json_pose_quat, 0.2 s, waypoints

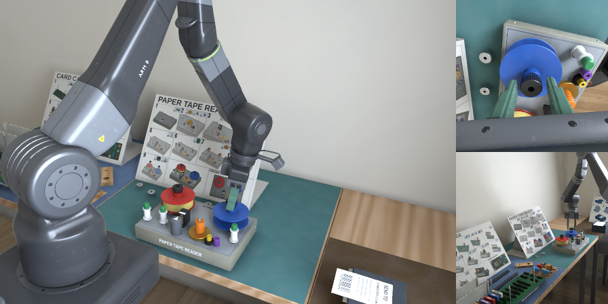R 451 -156 860, -5 17 -98, -96 -29 -1, 39. Base. Camera -298 -470 1389, 82 36 -43, 42 -91 4
{"arm": {"position": [0.451, -0.156, 0.860], "rotation": [0.054, -0.801, 0.592, 0.069], "gripper": 0.039}, "base": [0.000, 0.000, 0.000]}

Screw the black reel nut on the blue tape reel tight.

{"arm": {"position": [0.451, -0.155, 0.860], "rotation": [0.003, -0.905, 0.425, 0.003]}}
